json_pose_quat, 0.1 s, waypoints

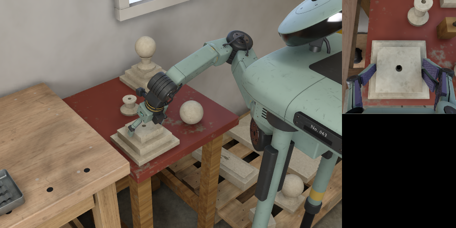R 591 229 70, 44 3 -90, 8 -100 0, 106. Base. Camera -304 741 889, 66 -46 -60, -58 -82 0
{"arm": {"position": [0.591, 0.229, 0.070], "rotation": [0.008, -0.973, -0.040, -0.226], "gripper": 0.106}, "base": [0.000, 0.000, 0.000]}

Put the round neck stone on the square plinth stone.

{"arm": {"position": [0.591, 0.229, 0.076], "rotation": [0.007, -0.974, -0.040, -0.224]}}
